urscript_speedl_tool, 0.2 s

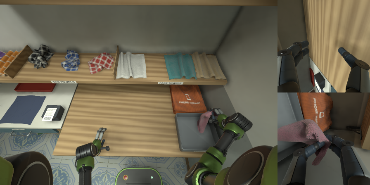R 502 784 394, 0 55 84, 0 -84 55, 0, tips 0 -5 141, 12 10 146, -12 9 146. L -242 876 265, 12 58 80, -9 81 -58, 78, tips 0 49 145, 12 -47 146, -12 -47 146. Base. Head 0 54. Camera 1013, 0 81 58, 100 0 0

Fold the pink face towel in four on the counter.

speedl(in_tool([0.053, 0.134, -0.161, -0.18, 0.11, -0.07]), a=5) # right
rq_move(255) # right
set_thumb([0.000, 0.000, 0.000]) # right
set_index([0.000, 0.000, 0.000]) # right
set_middle([0.000, 0.000, 0.000]) # right
speedl(in_tool([0.000, 0.000, 0.000, 0.00, 0.00, 0.00]), a=5) # left
rq_move(95) # left
set_thumb([0.000, 0.000, 0.000]) # left
set_index([0.000, 0.000, 0.000]) # left
set_middle([0.000, 0.000, 0.000]) # left
set_base([0.000, 0.000, 0.00])
set_head([0.00, 0.00])
